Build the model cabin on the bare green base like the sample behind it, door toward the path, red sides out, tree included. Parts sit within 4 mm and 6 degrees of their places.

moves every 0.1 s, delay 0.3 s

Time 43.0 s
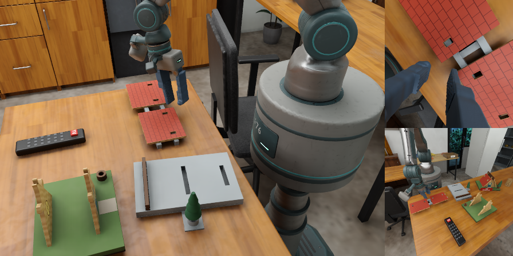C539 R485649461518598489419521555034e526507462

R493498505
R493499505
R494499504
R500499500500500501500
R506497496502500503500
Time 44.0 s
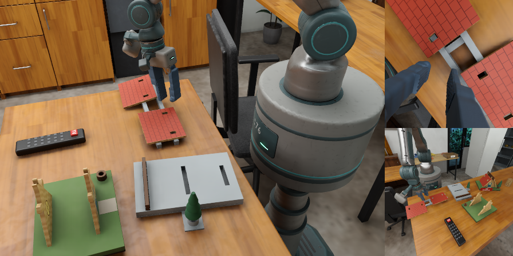C539 R481648463511599493418513556034e529504461

hold
hold
R501495503500494502500
R499491506499488504500
R497490510498481507500
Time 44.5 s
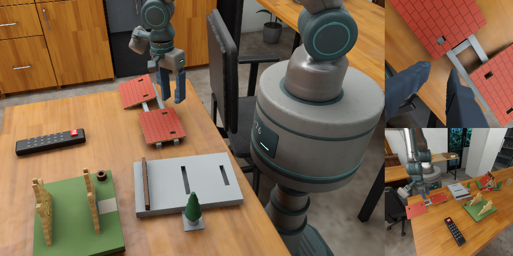C539 R483647462506600496418507556034e531503460

R495492511499477508500
R494494512500474508500
R494495511500473507500
R494495511501472506500
R494495512502471506500
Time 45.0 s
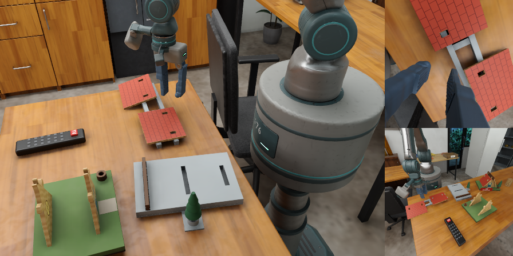C539 R481644466498600495405500531034e535500462

R494495511502471505500
R495495511501472504500
R495495511501472503500
R495495512501472503500
R495495512500472502500
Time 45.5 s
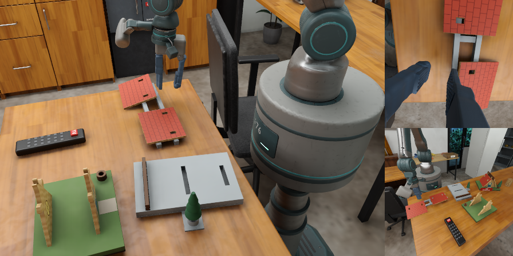C539 R478643471491599494401491487034e537500465

R495496511499472502500
R495496512497472501500
R494496512496472500500
R494495513493473500500
R494495513491474500500
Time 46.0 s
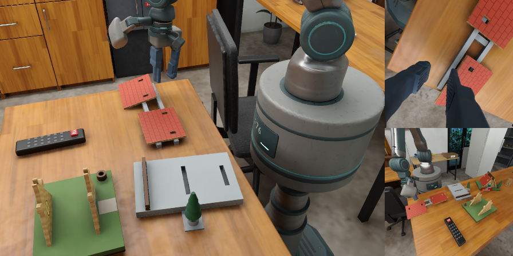C539 R474641478491599489423486438034e535501470

R494495514487475500500
R493494515484476500500
R493494515481477501500
R493495515479479502500
R493495515478480504500
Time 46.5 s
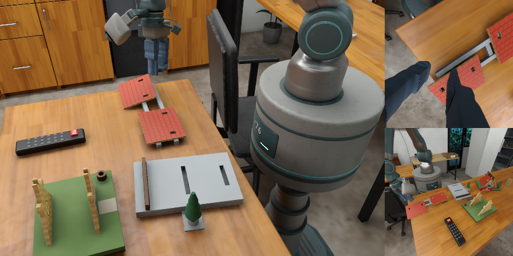C539 R471639485501596471458474413034e529508480

R493496515477481506500
R493497515478481507500
R494500514480480508500
R496506510484480509500
R499511505488482509500
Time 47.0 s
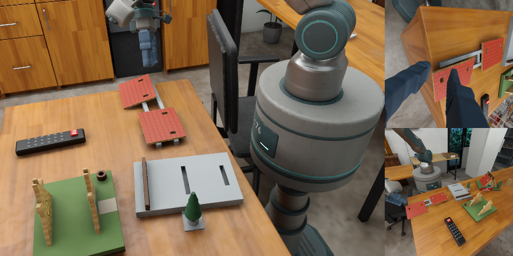C539 R466637493512579440491441420034e518524496

R501508501493489505500
R501502499498496502500
hold
hold
hold
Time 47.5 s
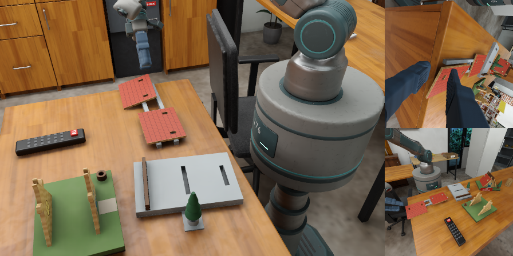C539 R464640497522566428519425436034e512536503

R504507495
R507514490500501500500
R508515486
R506508485
R505503487
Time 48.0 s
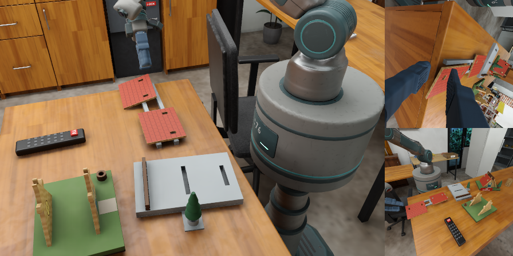C539 R465642496521567429519426436034e512536502

R504500490
R503498494
R502498496
hold
hold
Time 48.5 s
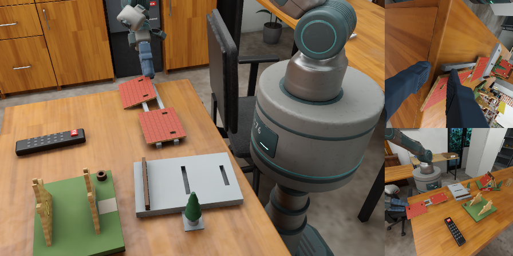C539 R467646490521567429519426436034e511535500

hold
R501499499500500500466
hold
hold
hold
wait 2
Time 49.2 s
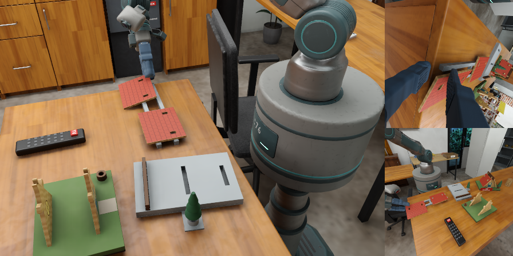C539 R467646489521567429519426436028e511535500

R502495499498500499500
R502488499495500499500
R502481498491500498500
R502476498488500497500
R502470498484500495500
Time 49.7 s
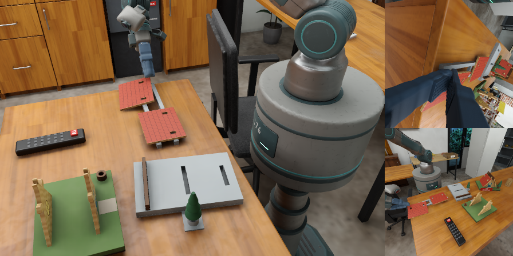C539 R467645489522565428518424437000e511535501

R501464498480500495500
R497460496481505495500
R489460492485514496500
R479461487489521496500
R470465483489525496500
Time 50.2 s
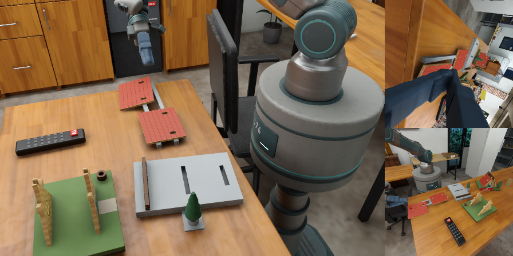C539 R467631489525544414512410458000e511539505

R465470482488526496500
R464476484488527495500
R467478487489526495500
R470480489490525495500
R478484491492519496500
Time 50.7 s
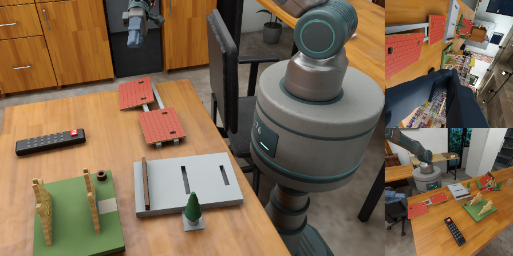C539 R454614482492524403493403477000e516532504

R489492495496510498500
hold
hold
hold
hold
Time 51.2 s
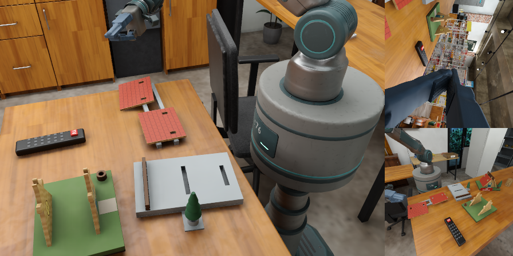C539 R443607477465513407481402493000e518528501

hold
R502498498
hold
R502498498
hold
hold
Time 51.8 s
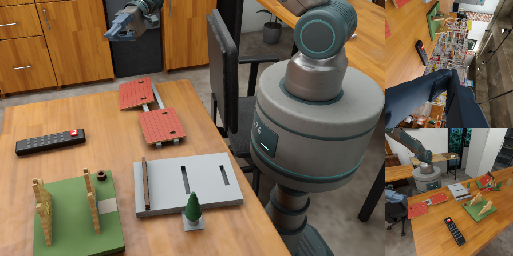C539 R443607477465513407481402493000e518528501

hold
R509508505506494501534
R517519512512488502500
R524527518516483502500
R527530519518481502500
R528532519519480503500
R529534518520480503500
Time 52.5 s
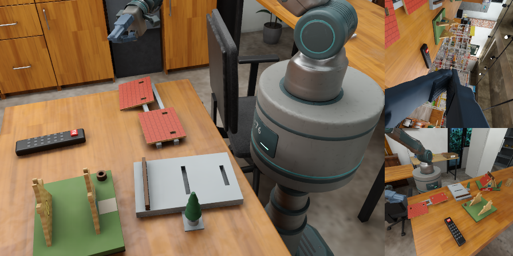C539 R447612480474522406484403481007e517530503

R529537517521481503500
R529537516521482502500
R526535512519483502500
R520531508516486502500
R512519503510491501500
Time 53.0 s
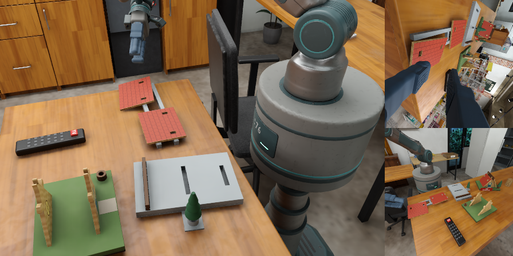C539 R460630490502552415501415448034e516532504

R505507500
hold
hold
hold
R502505492
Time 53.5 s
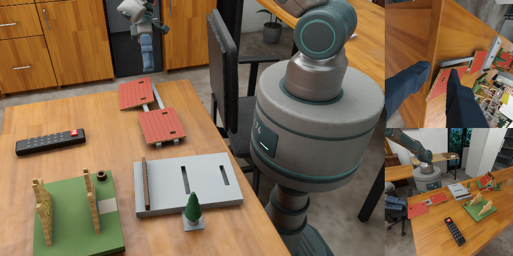C539 R467641493514567427513426434034e515532502

R503511485
R504512482
R504507483
R503503487
R503500489
R502499493
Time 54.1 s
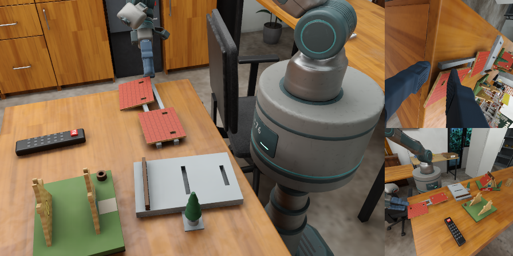C539 R467645488515567427513426434034e513532500

hold
R502499498
hold
hold
R501498499
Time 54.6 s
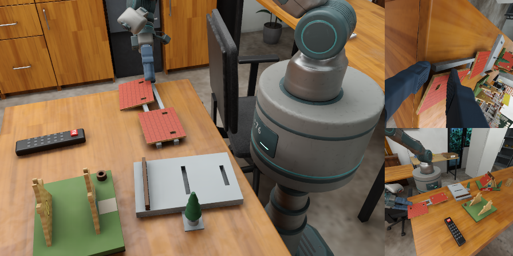C539 R468646484514567427513426434034e513531499

hold
hold
hold
R501499500
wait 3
R501498500500501501466
hold
R502499500500500500500
R502499499
hold
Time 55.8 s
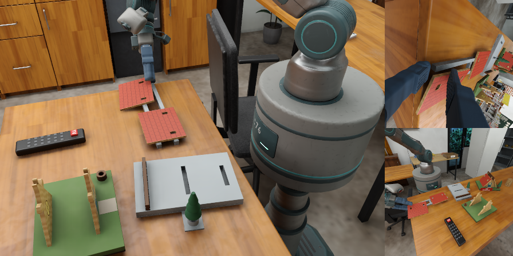C539 R468646485513567427513426434034e513531499

hold
R501498498500500500500
R501492498497500499500
R501484498493500499500
R501478498490500498500
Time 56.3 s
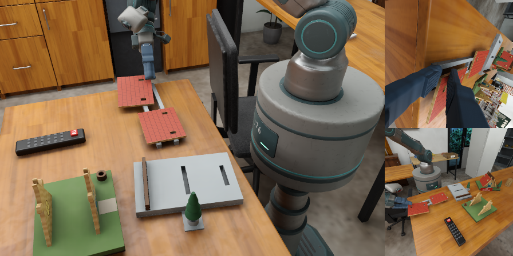C539 R468645485514565425512424436014e513532499

R502471499487500498500
R502466498483500497500
R497460497482505496500
R487454495484514494500
R477452493487522493500
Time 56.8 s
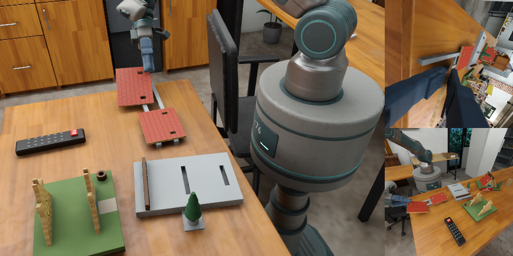C539 R468635484516549414510413452005e513535503

R467455489488527492500
R460462487487528492500
R457468486486529492500
R457472485485529493500
R459474485485529493500
